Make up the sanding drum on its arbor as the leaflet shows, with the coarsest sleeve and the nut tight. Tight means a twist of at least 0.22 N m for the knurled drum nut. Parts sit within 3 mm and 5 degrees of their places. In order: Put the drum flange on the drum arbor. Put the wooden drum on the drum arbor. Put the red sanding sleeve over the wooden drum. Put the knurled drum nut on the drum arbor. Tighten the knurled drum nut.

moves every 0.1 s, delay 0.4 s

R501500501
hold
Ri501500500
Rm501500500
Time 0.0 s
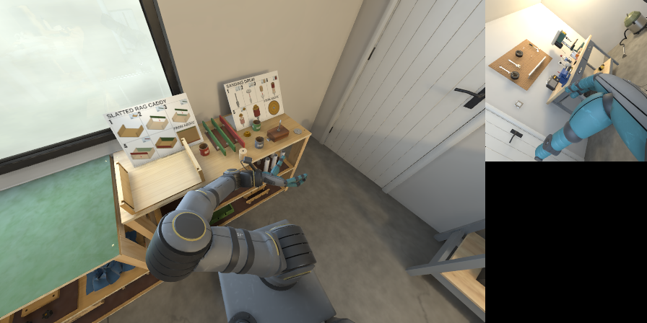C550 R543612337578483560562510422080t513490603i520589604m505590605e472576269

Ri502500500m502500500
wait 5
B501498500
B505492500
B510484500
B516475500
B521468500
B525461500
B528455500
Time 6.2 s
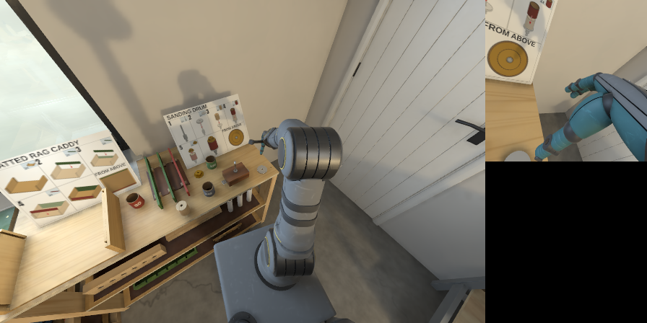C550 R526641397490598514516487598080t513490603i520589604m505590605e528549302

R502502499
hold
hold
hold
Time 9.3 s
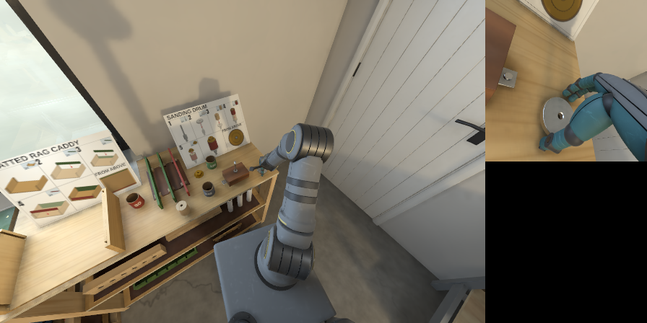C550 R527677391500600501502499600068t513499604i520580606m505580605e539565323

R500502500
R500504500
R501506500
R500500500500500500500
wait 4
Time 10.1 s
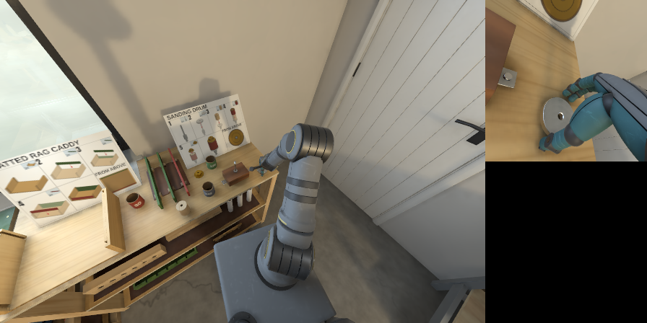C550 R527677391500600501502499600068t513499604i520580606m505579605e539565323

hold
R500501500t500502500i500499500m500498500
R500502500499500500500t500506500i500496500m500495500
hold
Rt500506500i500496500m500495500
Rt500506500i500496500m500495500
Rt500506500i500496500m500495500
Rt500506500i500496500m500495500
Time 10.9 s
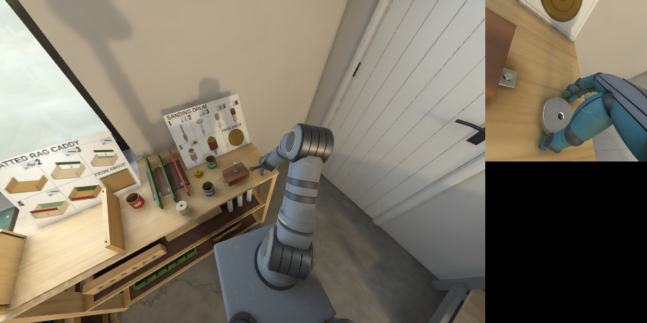C550 R527677391500600501502499600066t513500604i520578606m505579605e539565323

Rt500506500i500496500m500495500
Rt500506500i500496500m500495500
Rt500506500i500495500m500495500
Rt500501500m500500501
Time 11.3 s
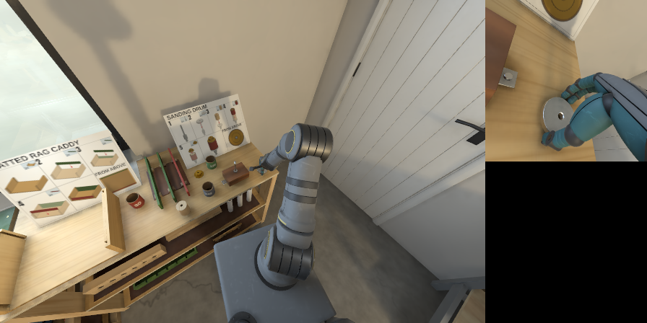C550 R527677391500600500502500600056t513505604i520574605m505574605e539565323

Ri500495500
Rt500504500i500499500m500499500
Rt500509500i500498500m500497500
R500501500t501514499i499496499m500494499
R499494500t501515499i499495499
R497485500i499494500m500493499
R491469498i500493500m500492499
R485457496
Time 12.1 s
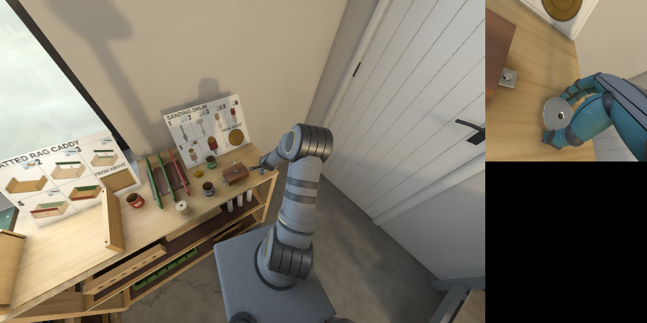C550 R527677391500600501502499600051t513506604i520570605m505571605e539565323

R478452494
R473453493500499500500
R469455491
R466458491
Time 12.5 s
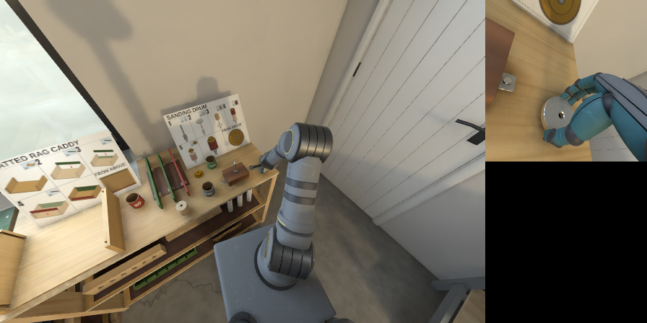C550 R526674390500600500502500600049t513508604i520570605m505571605e536562320

R464460490e451490461
R459461490500499500500
R455461488
R451466486
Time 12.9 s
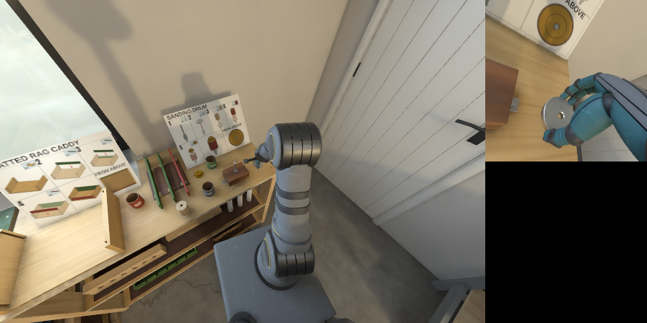C550 R519659388500600500502500600049t513508604i520569605m505570605e524554310

R449473485500499500500
R456485487
R469499491
R482506495
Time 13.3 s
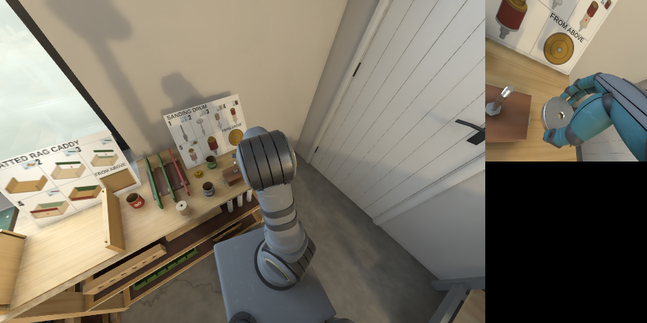C550 R509649385500600500501500600049t513508604i520569605m505570605e509551298

hold
R497503500499500500500
R500501500
hold
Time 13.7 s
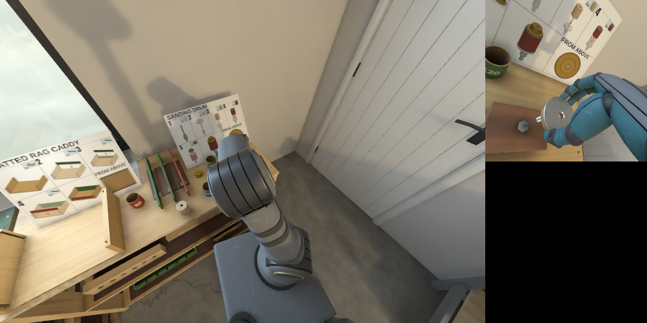C550 R493641381500600500500500600049t513508604i520569605m505570605e500552288

hold
hold
hold
R501500501
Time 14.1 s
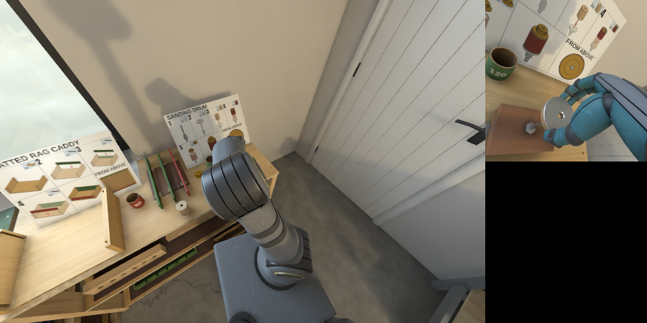C550 R491643380500600500500500600049t513508604i520569605m505570605e498553288

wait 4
R501502500
R500504500501500500500
R500506500
R500506500
R501506500
R501506500
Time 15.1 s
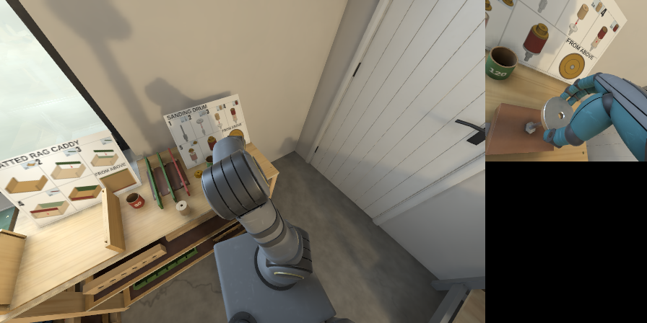C550 R491643380500600499500501600049t513508604i520569605m505570605e499553289

R501507500
R501506500
hold
hold
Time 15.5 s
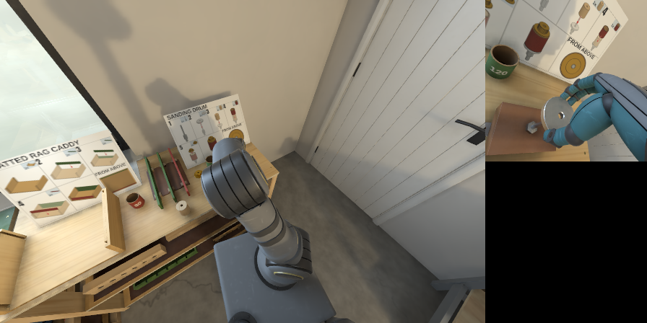C550 R491645380500600500500500600049t513508604i520569605m505570605e498553289

hold
R500501501
R500506501
R500512500
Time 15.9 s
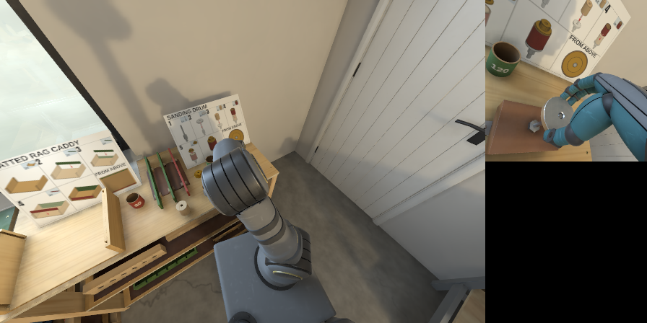C550 R491647380500600500500500600049t513508604i520569605m505570605e498554290

R500520500
R501526500
R501531500
R501532500
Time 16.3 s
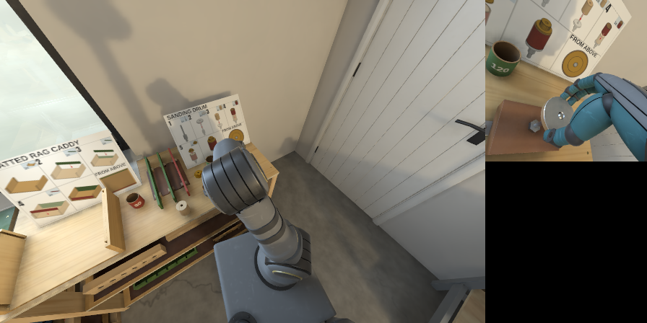C550 R491648380500600500500500600049t513508604i520569605m505570605e498554291

R501528500
R500522500
R500515500
R500510501
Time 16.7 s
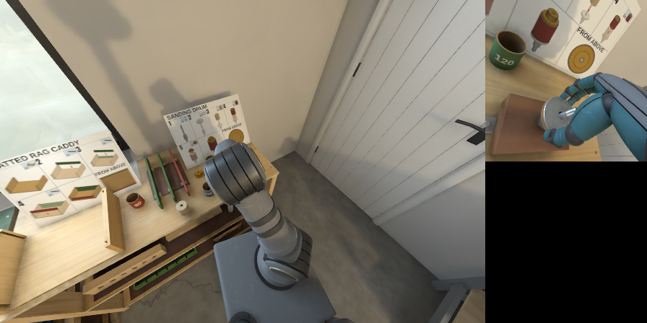C550 R491656380500600500500500600049t513508604i520569605m505570605e498555296

hold
hold
hold
hold
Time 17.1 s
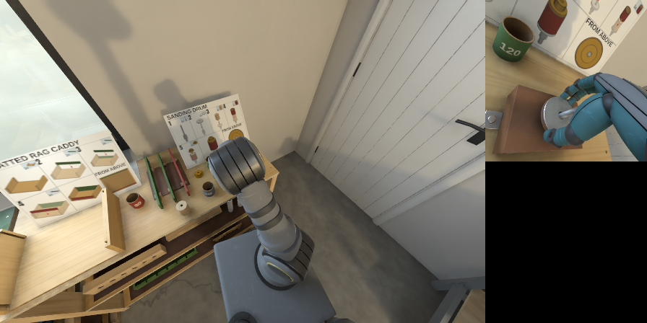C550 R491663380500600500500500600049t513508604i520569605m505570605e498557301

R501500500500499500500t500511500i499495500m500495500
R501500500500498500500t500504500i500498500m500498500
Rt500499500i500501500m500501500
Rt500499500i500501500m500501500
R500500501500499500500t500498500i500502500m500502500
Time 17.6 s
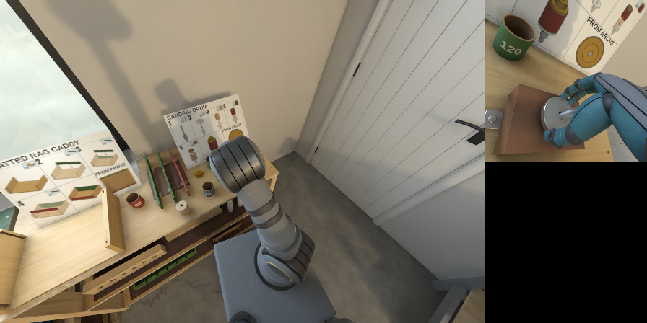C550 R491664380500600500500500600049t513508604i520569605m505570605e499558303

Rt500498500i500503500m500502500
Rt500495500i500506500m500505500
Rt500491500i500510500m500509500
Rt500493500
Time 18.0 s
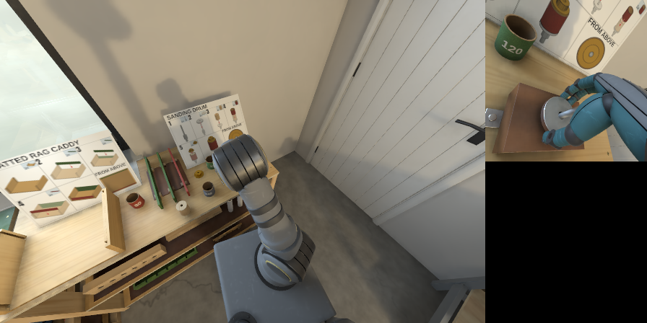C550 R491664380500600500498500600053t513506604i520571605m505572605e500557303

hold
R500499500
R498493497500500501500
R494486493500501503500
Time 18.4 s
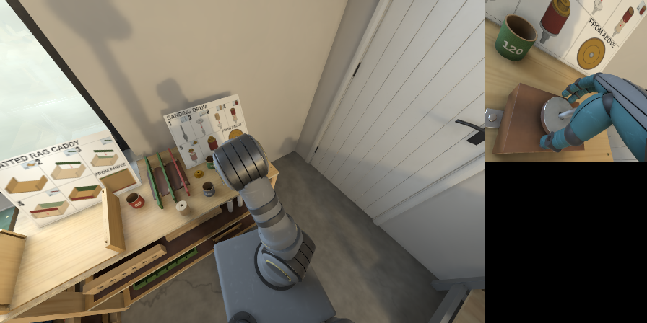C550 R491664380500600500498500600067t513499605i520579606m505579605e500557303

R484480484500502506500
R473478475500503510500
R463479466501504513500
R457481460501505515500t500503500i500498500m500497500
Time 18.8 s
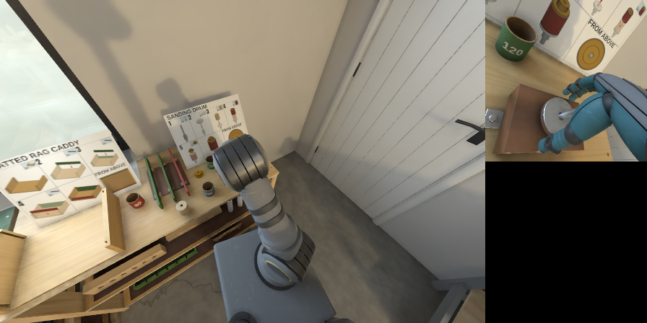C550 R491663379500600500498500600072t513497604i520582605m505581605e500557303

R454485457501506516500t500505501m500498500
R452488456501506517500t500518501i499492501m500491500
R452492455501506517500t500502500i500499500m500499500
R451494454501505517500t500511500i499494501m500494500
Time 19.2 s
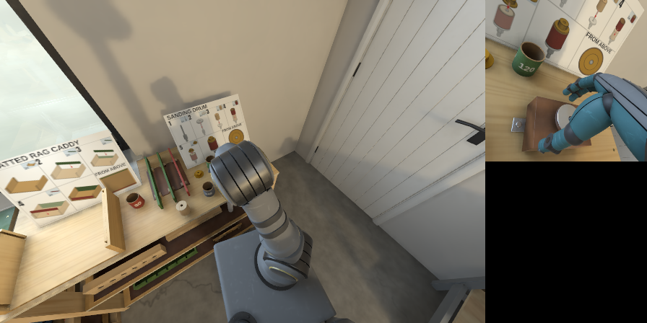C550 R484657373491600501501499600072t513497604i520582605m505582605e501553294

R451497454501505517500t500492499i500502499m500503500e505497482
R451500454501505518500e502499487
R451503454501506518500e496502489
R452506455501505517500e488506487
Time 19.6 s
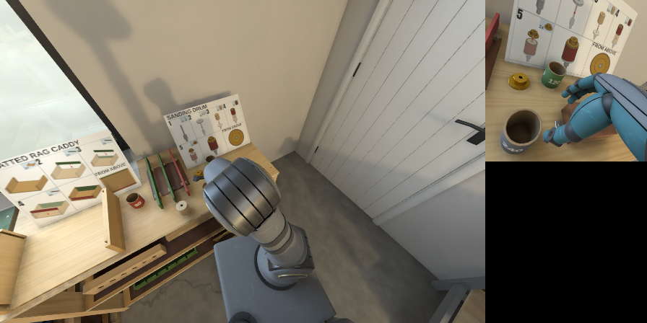C550 R466653358472596504508498600057t513507605i520577606m505576605e501551283

R454511457501505516500
R460515462501504514500
R470517472501503511500
R482517483500502507500
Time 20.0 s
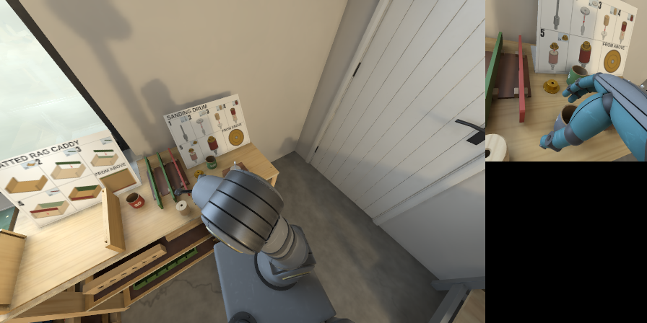C550 R450653343455589508515498599065t513501605i520578605m505578605e501550277

R491512492
hold
hold
hold
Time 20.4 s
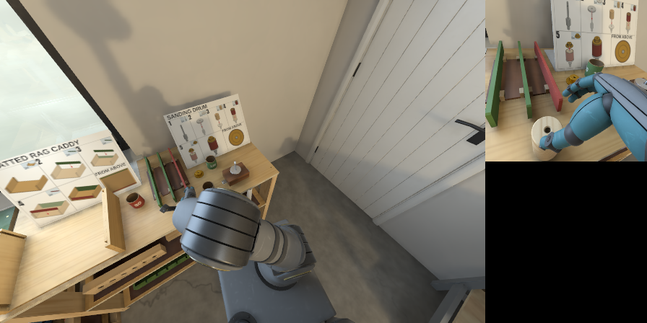C550 R438656333444582511519499598066t513500605i520578605m505578605e494554273

R500500500
hold
hold
R500505501t500502500i500497500m500497500
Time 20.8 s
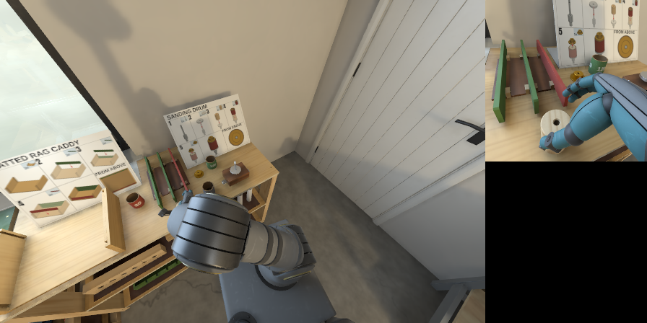C550 R436659331441580512520500598066t513500605i520578605m505578605e491557272

R499511501500500501500t500503500m500498500
R499519502t500510501i500494501m500495500
R498522502t500504500i500497500
R499521502t500503500i500495500m500495500
R499518501t500501500i500496500m500495500
Rt500503500i500495500m500495500
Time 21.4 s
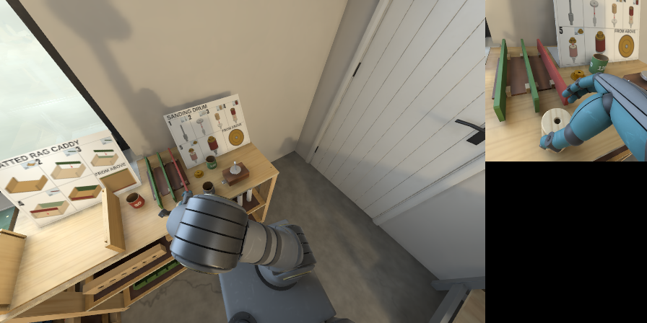C550 R435661331441580512520500598062t513501605i520576605m505577605e490557272

R500506501i500495500m500495500
Ri500495500m500495500
Rt500503500i500495500m500495500
Rt500499500i500495500m500499500
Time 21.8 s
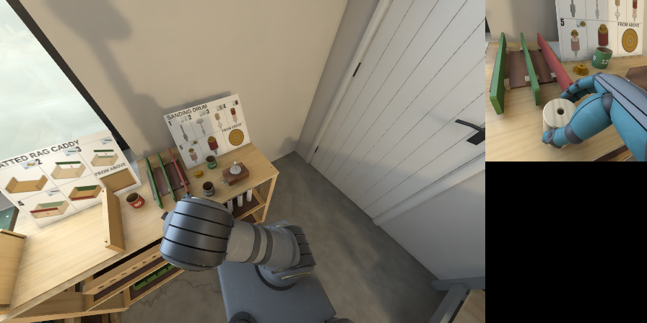C550 R435667331441580512520500598052t513507605i520571605m505571605e484562273

Rt500501500i500499500m500499500
Rt500509499i500497499m500496499
Rt501518498i499494499m500492498
Rt501520497i499492499m500491498
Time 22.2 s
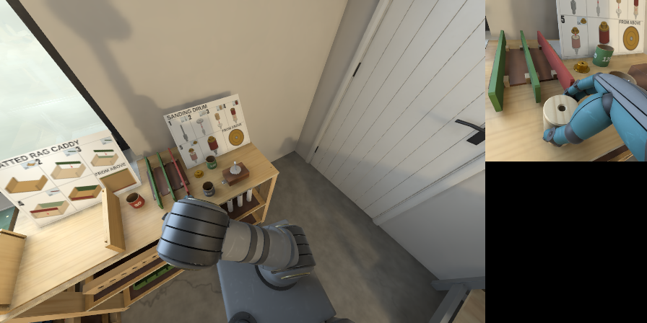C550 R434669331441580512520500598044t513509605i520564605m505566606e483563274

Ri499491499
Rt501520496i499489498m500488497
hold
R501498501
R504491503
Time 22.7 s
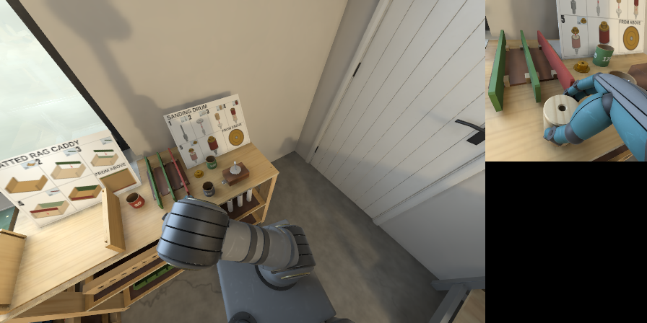C550 R434669331441580512520500598041t513510605i520564605m505565605e483563274

R508482507
R518471516
R528462525
R538458533500499500500
R544458538
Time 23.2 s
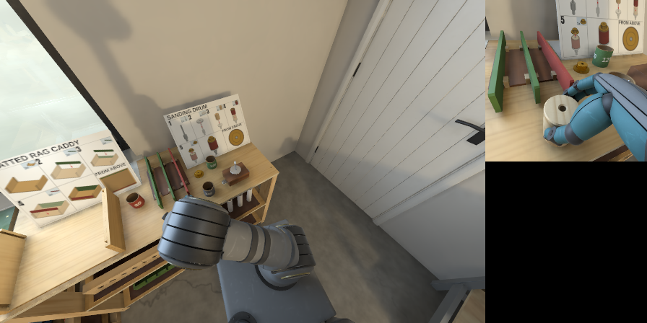C550 R435668331441580512520500598041t513510604i520563605m506564605e484563274

R548460541
R550463543
R552465544
R552466545
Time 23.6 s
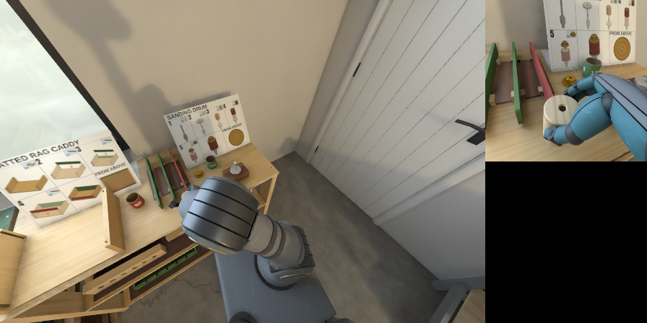C550 R443656339441580511519500598040t513510604i520563605m506564605e494555277

R553468545
R552470545501499500500
R550474542
R547478540
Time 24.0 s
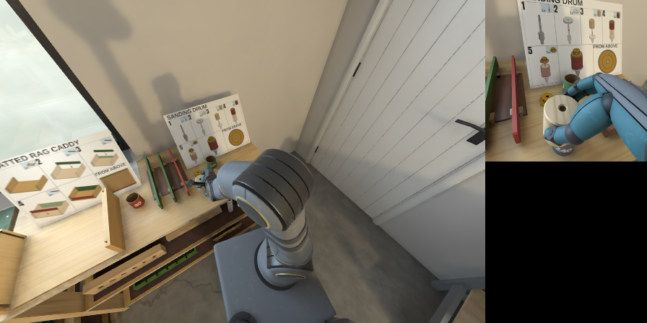C550 R458645352440580511519500598040t513510604i520563605m506564605e511547283

R546482538
R546487539
R544494536
R535503528499500498500
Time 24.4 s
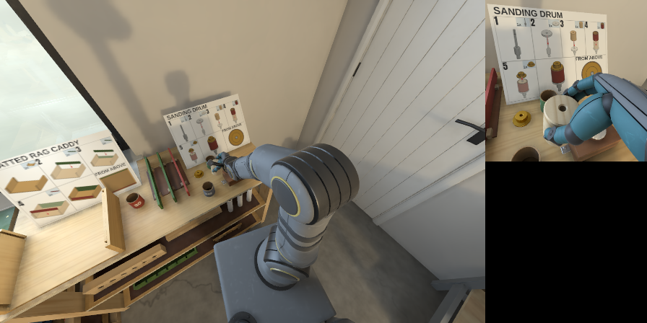C550 R472636364440579511518500598040t513510604i520563605m506564605e524545284

R523508518
R512507509
R505504504500500500500
hold
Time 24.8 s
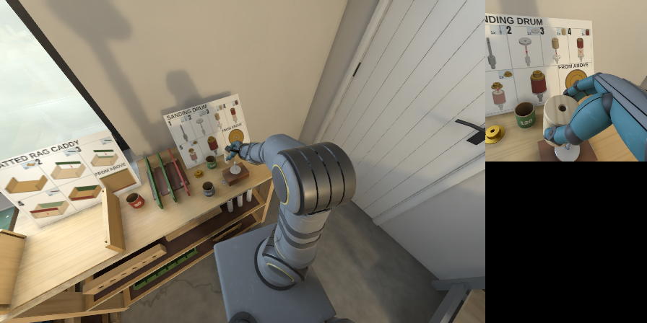C550 R488631378440579511518499598040t513510604i520563605m506564605e524545286

R501500501
hold
hold
R500500500
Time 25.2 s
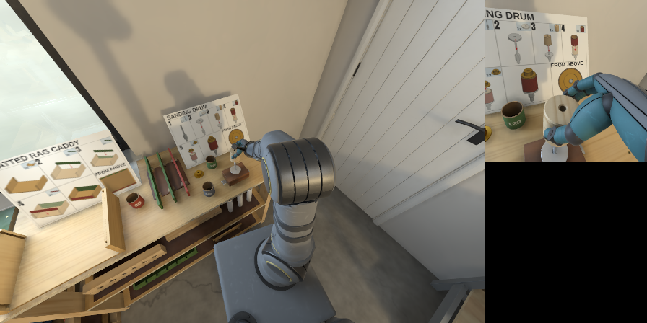C550 R492633381441580511518500598040t513510604i520563605m506564605e520546290

R500503499500500499500
R499505499
R499506499500500498500
R499506499e492501502
R500506499500500498500
R500506500
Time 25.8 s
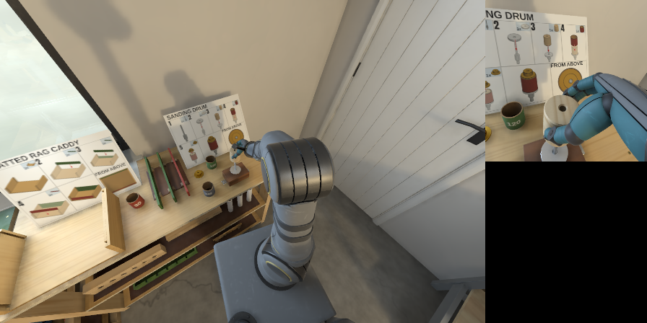C550 R492633381441580511518500598040t513510604i520563605m506564605e520546290

R500507500
R500507501
R500507500
R501506501
